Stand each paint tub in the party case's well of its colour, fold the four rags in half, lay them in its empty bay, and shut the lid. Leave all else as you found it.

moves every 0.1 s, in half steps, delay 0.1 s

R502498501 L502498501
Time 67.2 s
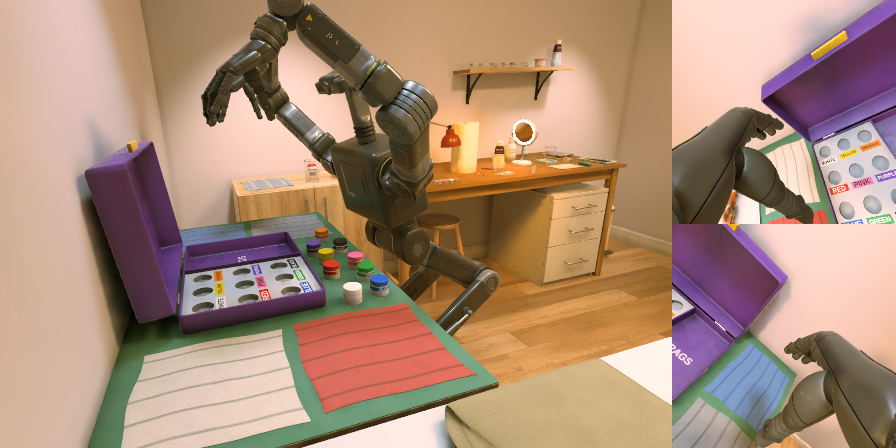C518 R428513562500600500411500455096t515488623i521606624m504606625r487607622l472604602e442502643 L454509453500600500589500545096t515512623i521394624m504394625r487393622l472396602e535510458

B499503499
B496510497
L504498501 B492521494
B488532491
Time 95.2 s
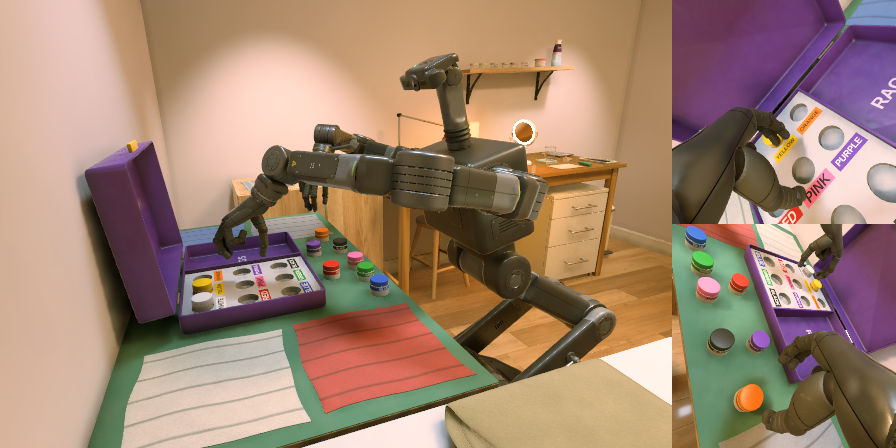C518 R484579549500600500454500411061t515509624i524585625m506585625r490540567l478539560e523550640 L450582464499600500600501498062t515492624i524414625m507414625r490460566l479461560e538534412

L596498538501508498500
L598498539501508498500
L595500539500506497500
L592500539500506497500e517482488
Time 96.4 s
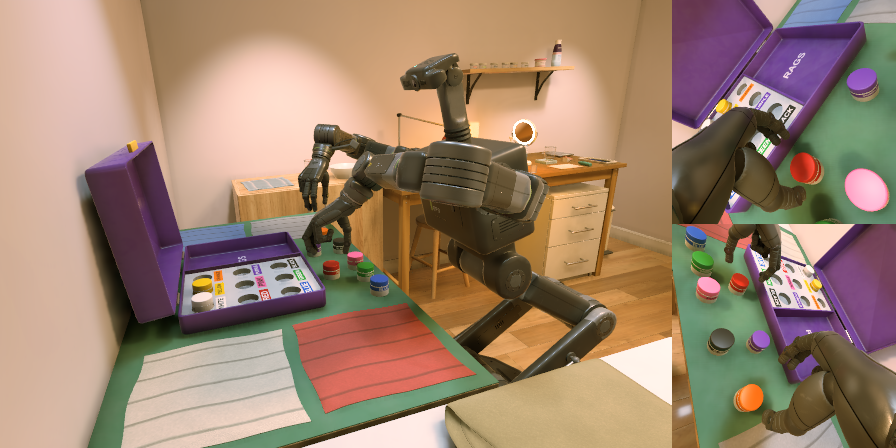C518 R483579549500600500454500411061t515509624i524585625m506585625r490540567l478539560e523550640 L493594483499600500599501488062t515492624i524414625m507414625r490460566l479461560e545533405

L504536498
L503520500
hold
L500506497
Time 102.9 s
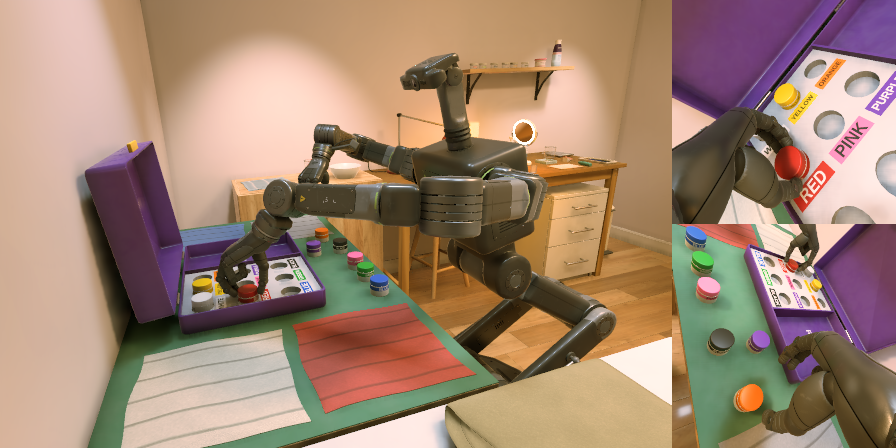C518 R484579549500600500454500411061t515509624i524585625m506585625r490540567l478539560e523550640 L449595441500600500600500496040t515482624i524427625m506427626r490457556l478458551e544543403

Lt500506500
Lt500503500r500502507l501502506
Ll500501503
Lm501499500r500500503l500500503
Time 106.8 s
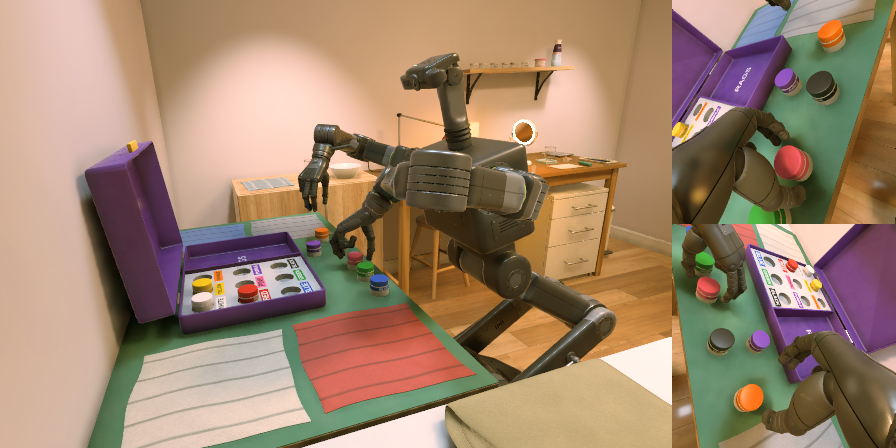C518 R484579549500600500454500411061t515509624i524585625m506585625r490540567l478539560e523550640 L508601496500600499593499463061t514491624i523415625m507415626r490460566l479461559e540535409

hold
Lt501493500i500505500m500506500
Lt501488500i500511500m500511500
Lt500487500i500512500m500512500
Lt500489500i500512500m500513500
Lt500492500i500505500m500506500
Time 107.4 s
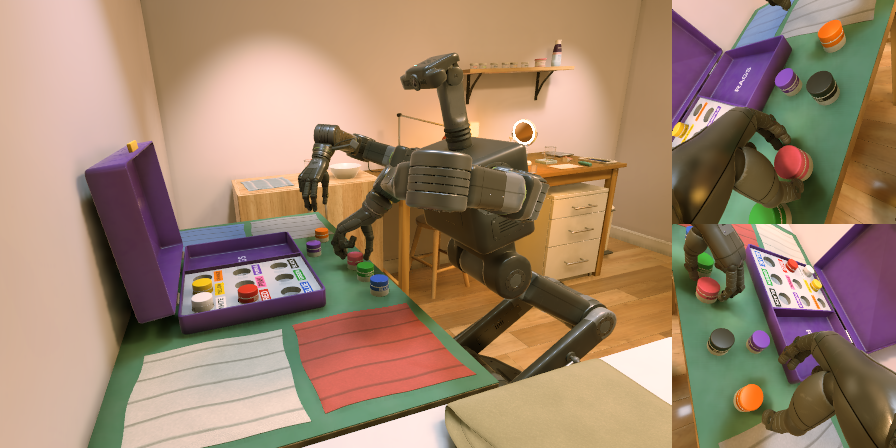C518 R484579549500600500454500411061t515509624i524585625m506585625r490540567l478539560e523550640 L508601496500600499593499463039t515480625i523426626m507426626r490460566l479461559e540535409

Lt500501500i500501500m500501500
Lt501494498i500502499m499503498r500500499l500500499
Lt501487496i499506498m499506497r500500497l500500497
Lt501483496i499508498m499508497l501500497
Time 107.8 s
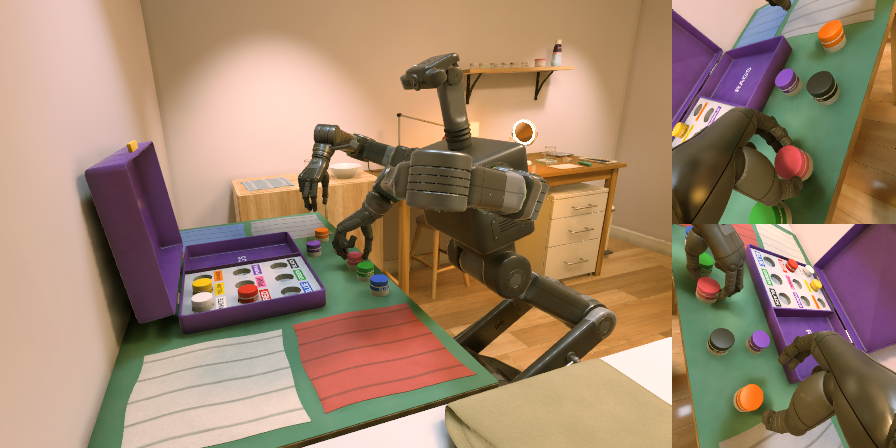C518 R484579549500600500454500411061t515509624i524585625m506585625r490540567l478539560e523550640 L508601496500600499593499463036t515479624i524428625m506428625r490460565l479461558e540535409

Lr500500497
L503498500t501484497i499509499m500509498r500500497l501499498
Ll500500498
Lr500500497l500500498
Lr500500497l500500498
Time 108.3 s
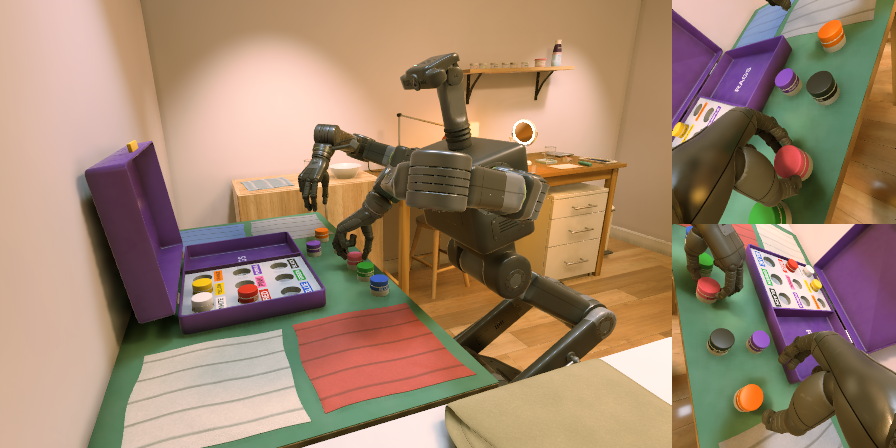C518 R484579549500600500454500411061t515509624i524585625m506585625r490540567l478539560e523550640 L508601496500600500593500463034t515478624i523428626m506429625r490460561l479461555e540535409

hold
Lr500499498l500499498
L503488500
L503476500
L501458498t500483496m500508497r500499498l500499499
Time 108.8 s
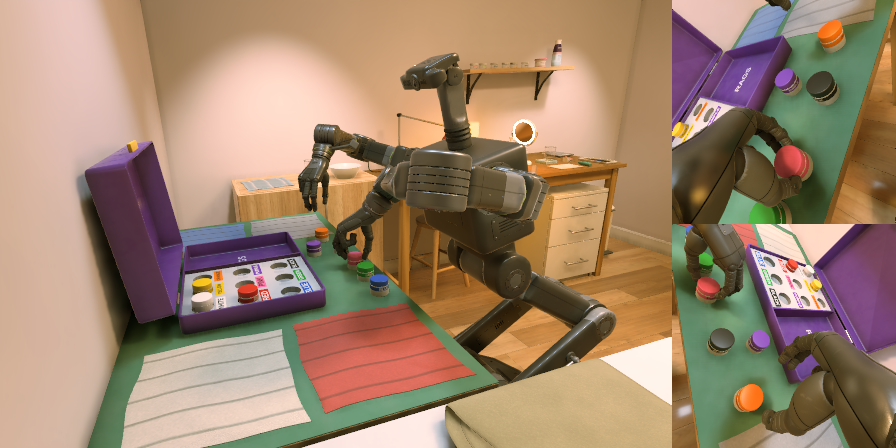C518 R484579549500600500454500411061t515509624i524585625m506585625r490540567l478539560e523550640 L509599496500600500593500463034t515478624i523429626m506429625r490460558l479460552e541534409

L500444497
L491426492
L479422485r499498499l500499499e530460491
L454440470500496500500
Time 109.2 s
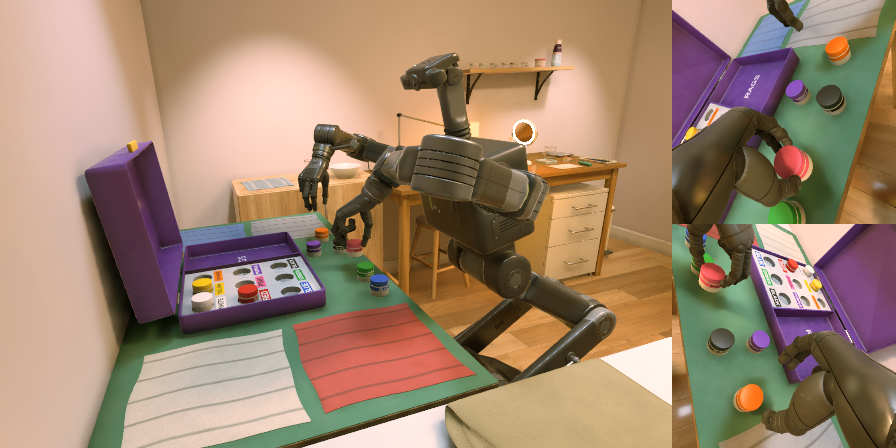C518 R484579549500600500454500411061t515509624i524585625m506585625r490540567l478539560e523550640 L507587495500600499593500463034t514478624i523429626m506429625r490459556l478459551e545527408

L429464457500490500500
L416486451500488500500
L413496449500490500500e499516492
L412498446502490501500e495516496
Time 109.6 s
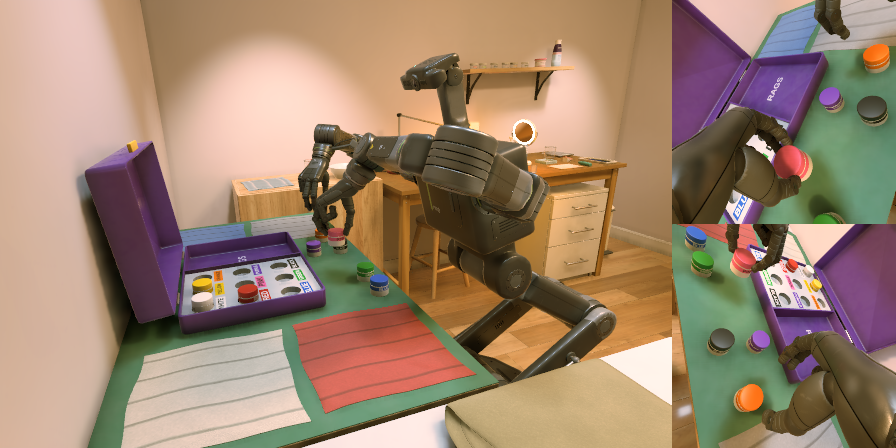C518 R483579549500600500454500411061t515509624i524585625m506585625r490540567l478539560e523550640 L492581487501600500595499469034t514478624i523429626m506429625r490457556l478458551e547528406

L414496447502490501500e493516499
L414498447500490503500e487518503
L413498449499490502500e482516509
L411500448499488502500e476514517
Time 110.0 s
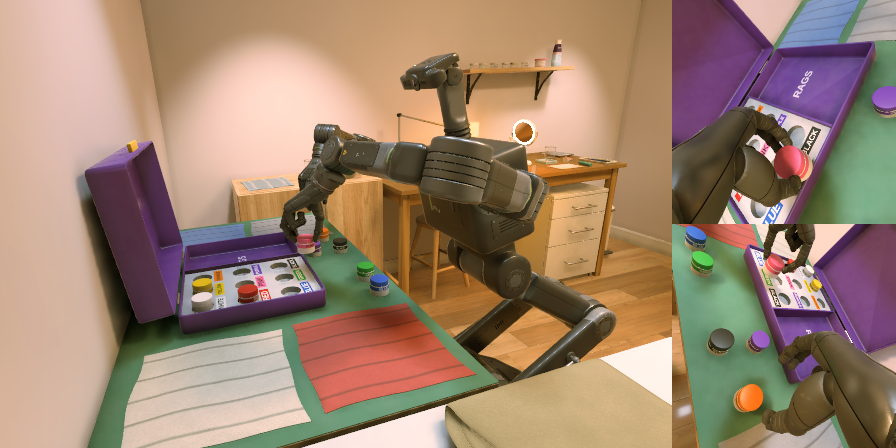C518 R484579549500600500454500411061t515509624i524585625m506585625r490540567l478539560e523550640 L474581476501600500597499475034t514478624i523429626m506429625r490457556l478458551e544532406

L411496448500488503500e473514520
L413498449502490501500e471516523
L417498450502490501500
L427500456500490503500
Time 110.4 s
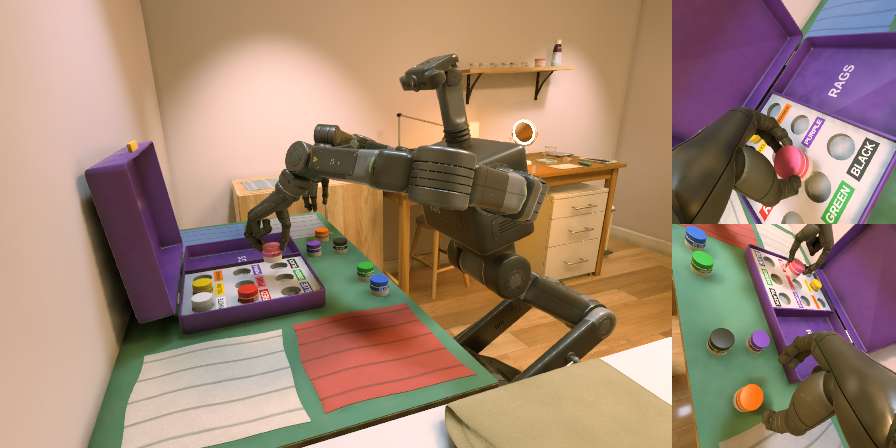C518 R483579549500600500454500411061t515509624i524585625m506585625r490540567l478539560e523550640 L455581465501600501598499482034t514478624i523429626m506429625r490457556l478458551e539534411

L441512465499492502500
L462526480
L483538489
L497538495
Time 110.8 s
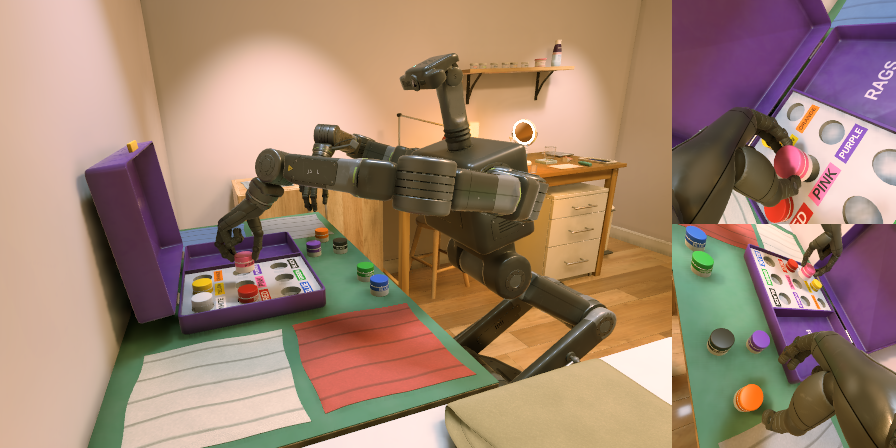C518 R483579549500600500454500411061t515509624i524585625m506585625r490540567l478539560e523550640 L444585459501600500599499487034t514478624i523429626m506429625r490457556l478458551e535539414

L503528497
L503512500
hold
L503498500
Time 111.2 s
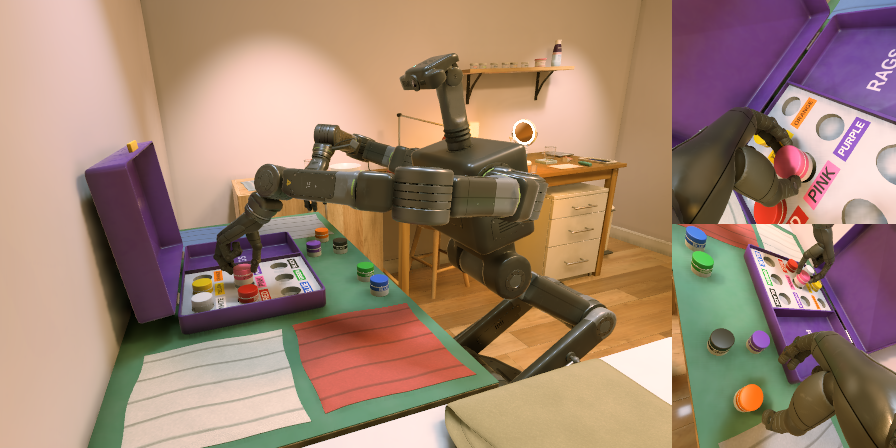C518 R484579549500600500454500411061t515509624i524585625m506585625r490540567l478539560e523550640 L443590459500600500599500487034t514478624i523429626m506429625r490457556l478458551e535541413

hold
L503498500
L503500500e500494503
L503506500
L504510501
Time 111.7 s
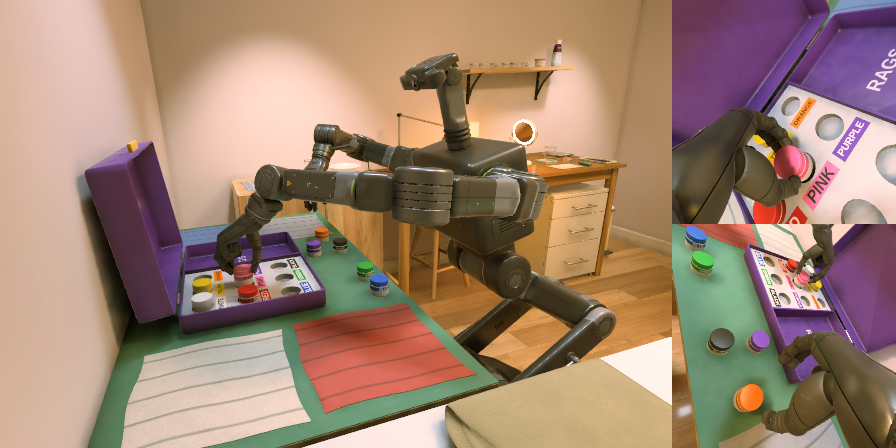C518 R484579549500600500454500411061t515509624i524585625m506585625r490540567l478539560e523550640 L444591459501600500599500487034t514478624i523429626m506429625r490457556l478458551e535540413

L503514500
L501514498
L501514498
L503510500
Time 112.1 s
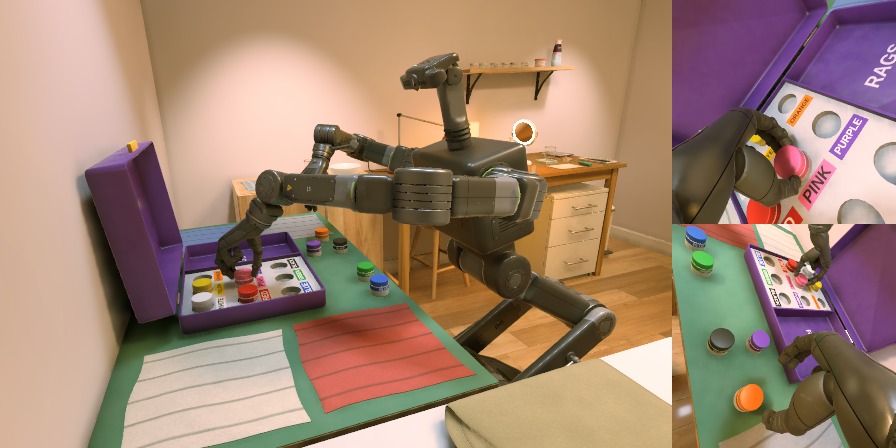C518 R484579549500600500454500411061t515509624i524585625m506585625r490540567l478539560e523550640 L444594459501600500599499487034t514478624i523429626m506429625r490457556l478458551e535542413

hold
hold
hold
hold
Lt501492499i499505499m500504499
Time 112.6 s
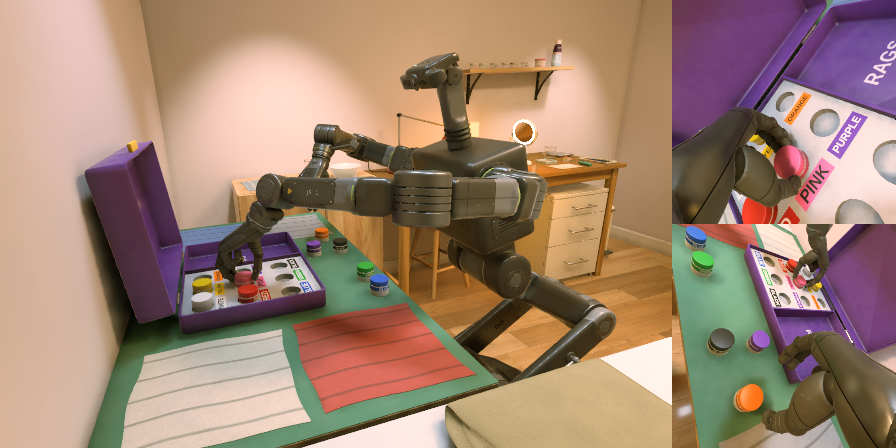C518 R484579549500600500454500411061t515509624i524585625m506585625r490540567l478539560e523550640 L444595459500600500599500487034t514478624i523429626m506429625r490457556l478458551e535543413

Lt501500500i500500501m500501500
Lt500501500i500499500m500499500
Lt500501500i500498500m500498500
Lt500502500i500498500m500498500
Lt500502500i500497500m500497500
Lt500507500i500493500m500493500r500500503l500502503
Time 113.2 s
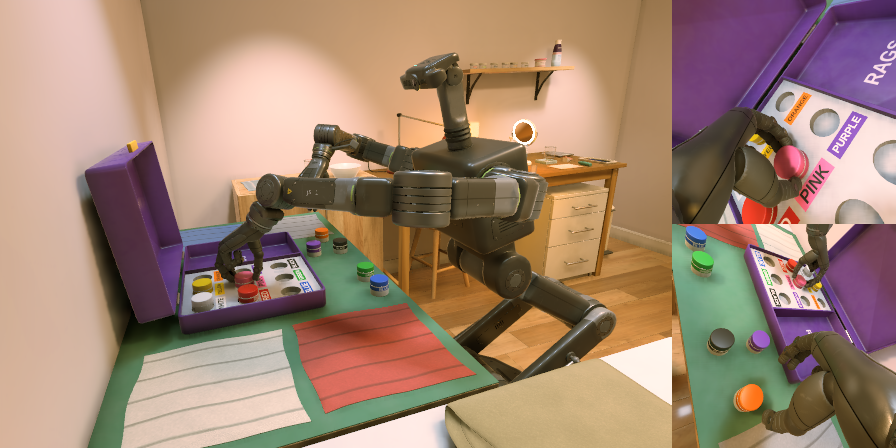C518 R484579549500600500454500411061t515509624i524585625m506585625r490540567l478539560e523550640 L444595459501600500599500487040t514481624i523426626m506427626r490457556l478458551e535543413

Lt500505500r500501504l500501503
Li500496499r500502507l501502506
Lt501501500l501500504
Lm501500500r500499504l500500503
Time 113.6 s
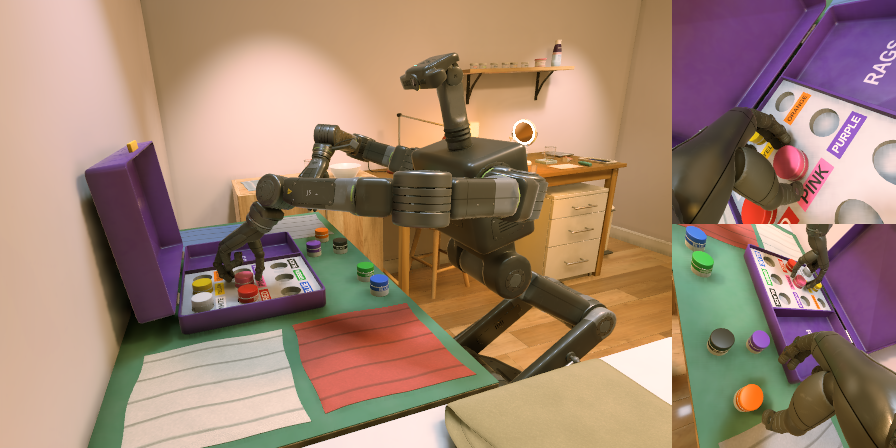C518 R484579549500600500454500411061t515509624i524585625m506585625r490540567l478539560e523550640 L444595459501600500599500487051t514486624i523420625m506420626r490459561l478460555e535543413

Lr500500502l500500502
Lr500500502
hold
Ll501500501
L503496500t500503500i500497500m500497500r500501501
L503486500t500505500i500495500m500495500l500501501
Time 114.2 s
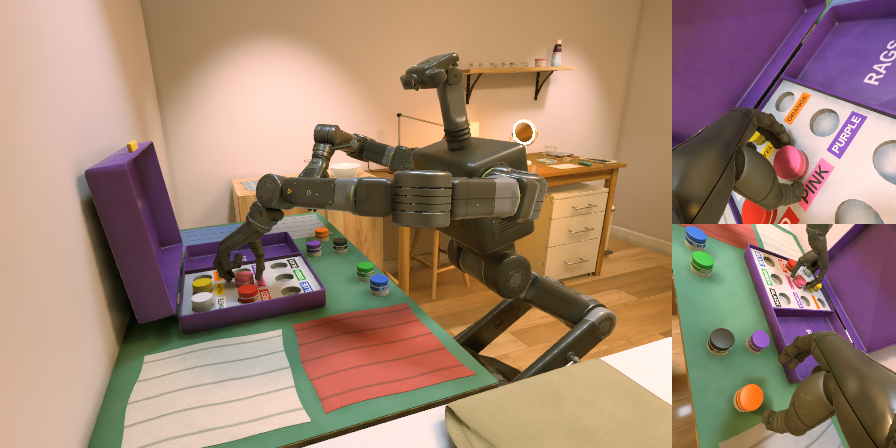C518 R484579549500600500454500411061t515509624i524585625m506585625r490540567l478539560e523550640 L444595459500600500599500487051t515487624i523420625m507420626r490459565l479460558e535543413

L503474500l500501501
L504456498
L510446500
L535446508500506500500
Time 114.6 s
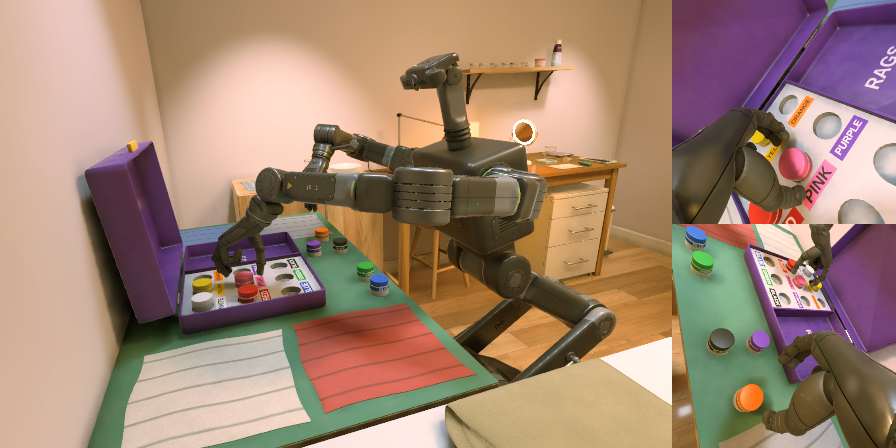C518 R484579549500600500454500411061t515509624i524585625m506585625r490540567l478539560e523550640 L444589459500600500599500487061t515491624i523415625m507415626r490460566l478461560e535539413

L565460515500512500500e533476470
L589476521502516501500e544478459
L602492524500516500500e548484457
L605496527500518500500e547494458
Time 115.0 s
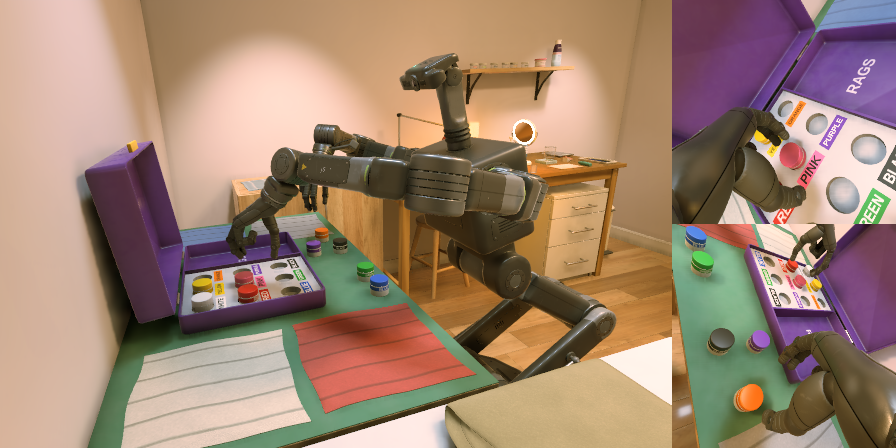C518 R484579549500600500454500411061t515509624i524585625m506585625r490540567l478539560e523550640 L457583463500600500598500479061t515491624i523415625m507415626r490460566l478461560e544535406

L605498527500518500500e547494461
L602500527501518498500
L605500527501518498500
L605498527501518498500
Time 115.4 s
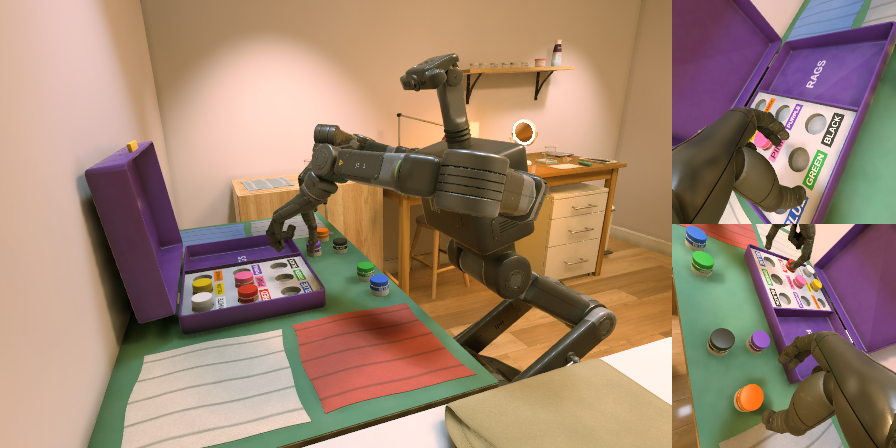C518 R484579549500600500454500411061t515509624i524585625m506585625r490540567l478539560e523550640 L478582469499600500594501467061t515491624i523415625m507415626r490460566l478461560e553534398

L605498527500518497500e537498476
L602498527500518497500e535490480
L599500527500518500500
L589510524500518500500
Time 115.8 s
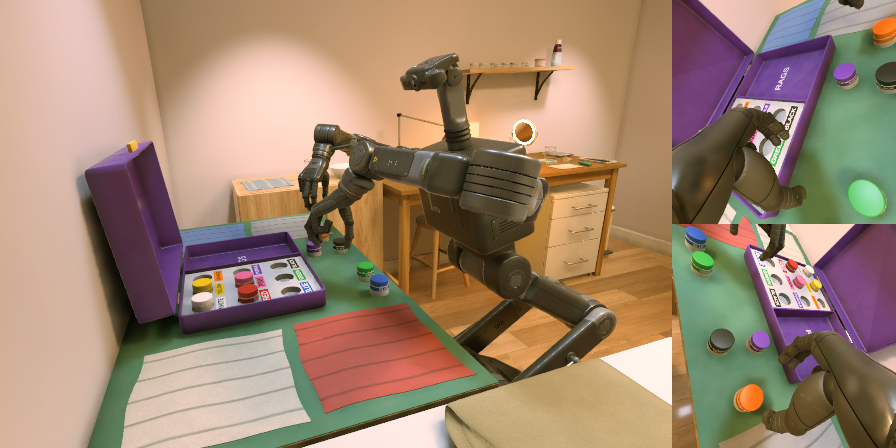C518 R484579549500600500454500411061t515509624i524585625m506585625r490540567l478539560e523550640 L499582474499600500589500455061t515491624i523415625m507415626r490460566l478461560e562533394

L577522519501516498500
L552540512
L531554507
L513560503e491522498
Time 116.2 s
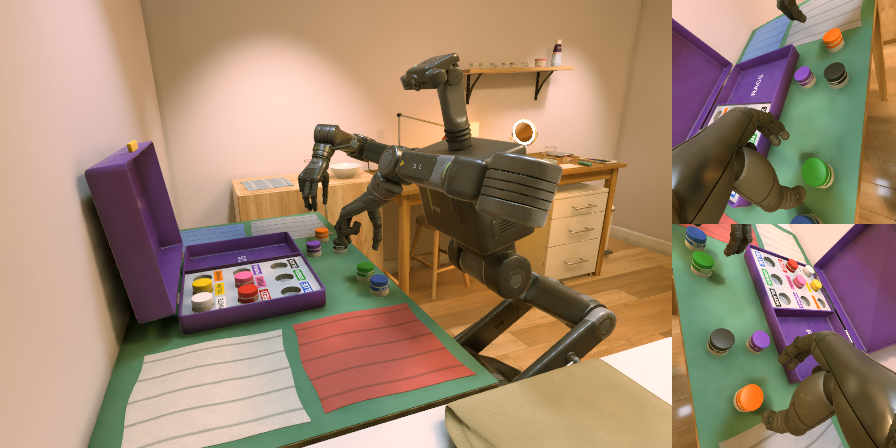C518 R484579549500600500454500411061t515509624i524585625m506585625r490540567l478539560e523550640 L513588478499600500585501447061t515491624i523415625m507415626r490460566l478461560e564538391

L504558501e489522501
L502544501e489522501
L503530500
hold
